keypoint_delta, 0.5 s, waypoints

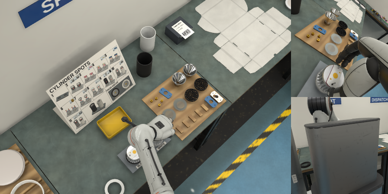R 112 1469 544, -1 100 2, 73 0 68, 75, tips 21 18 177, 34 114 178, 9 114 178, -14 58 91, -31 57 82. Base. Camera 1566, 4 89 45, 100 -4 0

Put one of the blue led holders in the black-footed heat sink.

R548449534522500476479501520t500500500i500499500m500500500r500499502l501499502 B500500500
